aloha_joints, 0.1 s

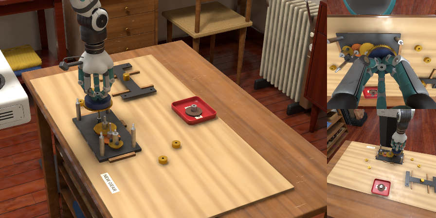R joints -20 24 131 0 25 -15, 425 134 895, 0 0 -100, 81 58 0, 15, tips 0 -15 146, 15 -5 146, 9 13 146, -9 13 146, -14 -4 147. Torso joints 724. Base. Camera -70 -1248 1748, 39 75 -53, 89 -46 1
[-0.353, 0.423, 2.279, -0.008, 0.440, -0.262, 0.09, 0.000, -0.015, 0.146, 0.015, -0.005, 0.146, 0.009, 0.013, 0.146, -0.009, 0.013, 0.146, -0.014, -0.004, 0.147, 0.724, 0.000, 0.000, 0.000]

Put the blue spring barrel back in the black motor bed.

[-0.352, 0.450, 2.273, -0.008, 0.420, -0.263, 0.07, 0.000, 0.008, 0.131, -0.013, 0.007, 0.125, -0.009, -0.012, 0.124, 0.011, -0.014, 0.121, 0.018, 0.005, 0.122, 0.724, 0.000, 0.000, 0.000]
